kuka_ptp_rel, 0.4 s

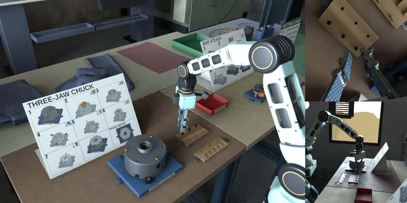R joints 15 28 -1 97 0 55 -64, 516 -135 69, 0 0 -100, -75 67 0, 24. Torso joints 323. Camera 69 690 805, 50 -67 -55, -79 -61 3

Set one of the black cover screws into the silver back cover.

PTP_REL {A1 0.42, A2 0.27, A3 0.00, A4 -0.23, A5 0.39, A6 0.15, A7 -0.41}
